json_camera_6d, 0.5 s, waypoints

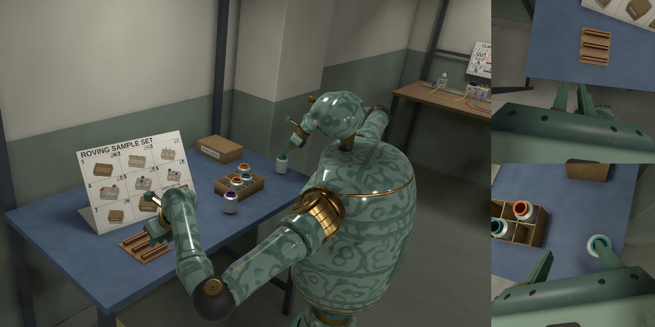R 170 -49 1968, -59 65 48, 28 -39 88, 80. L -257 224 1247, -42 59 69, 72 -25 65, 18. Base. Camera 937, 9 -89 -44
{"right": {"position": [0.170, -0.049, 1.968], "rotation": [-0.760, -0.648, -0.050, 0.277, -0.393, 0.877], "gripper": 0.080}, "left": {"position": [-0.257, 0.224, 1.247], "rotation": [-0.558, -0.766, 0.319, 0.716, -0.250, 0.652], "gripper": 0.018}, "base": [0.000, 0.000, 0.000]}

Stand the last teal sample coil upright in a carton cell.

{"right": {"position": [0.211, -0.058, 2.009], "rotation": [-0.739, -0.673, 0.026, 0.369, -0.373, 0.852], "gripper": 0.080}, "left": {"position": [-0.257, 0.224, 1.247], "rotation": [-0.558, -0.766, 0.319, 0.715, -0.250, 0.653], "gripper": 0.018}, "base": [0.000, 0.000, 0.000]}
